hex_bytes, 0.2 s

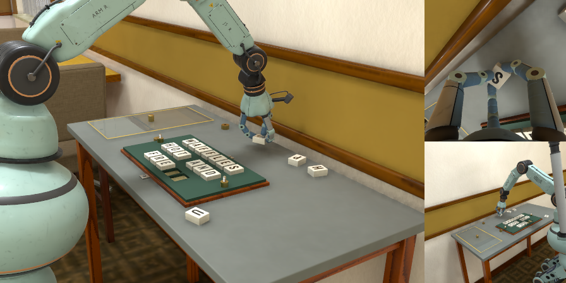R 146 459 1323, 19 95 24, -57 30 -77, 26, tips 0 -11 139, 25 6 145, -25 6 145. Base. Camera 498, 0 34 94, 100 0 0

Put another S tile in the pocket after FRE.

7AE8DF7447E76D842FEC9800800800800800800800800800800800800
